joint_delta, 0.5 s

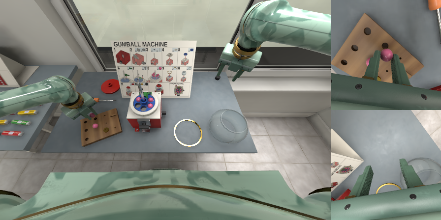R joints 106 51 -95 109 115 -107 -59, 518 -264 228, 18 -11 -98, -50 -87 1, 54. L joints 72 72 -85 115 94 -89 -57, 416 366 67, 5 6 -100, 78 -63 0, 23. Torso joints 279. Base. Head 0 60. Camera 157 0 557, 50 0 -86, -1 -100 0

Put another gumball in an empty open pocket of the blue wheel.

R500500500499500500499500 L583404524586611345395497 B500500500
